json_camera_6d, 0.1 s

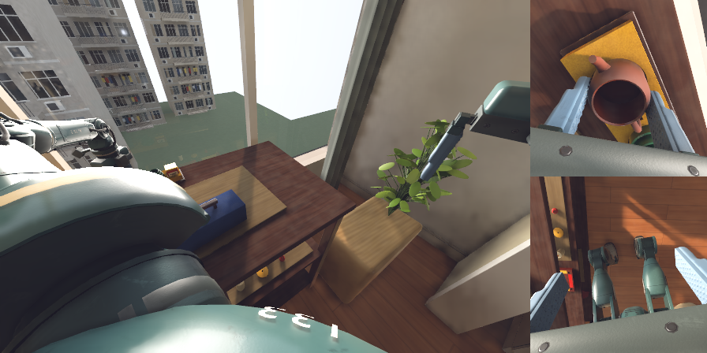R 291 18 233, 0 78 63, 73 43 -53, 110. L -522 19 667, 1 77 63, 11 -63 77, 57. Base. Head 43 39. Camera 493, 0 -78 -63
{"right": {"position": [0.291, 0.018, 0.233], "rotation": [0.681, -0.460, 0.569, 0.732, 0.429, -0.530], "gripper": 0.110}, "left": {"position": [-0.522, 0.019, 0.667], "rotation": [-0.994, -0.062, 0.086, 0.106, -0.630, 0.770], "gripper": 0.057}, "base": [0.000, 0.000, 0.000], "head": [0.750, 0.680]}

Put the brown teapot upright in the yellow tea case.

{"right": {"position": [0.291, 0.018, 0.233], "rotation": [0.682, -0.460, 0.569, 0.732, 0.429, -0.530], "gripper": 0.110}, "left": {"position": [-0.521, 0.026, 0.673], "rotation": [-0.994, -0.062, 0.086, 0.106, -0.630, 0.769], "gripper": 0.048}, "base": [0.000, 0.000, 0.000], "head": [0.749, 0.680]}
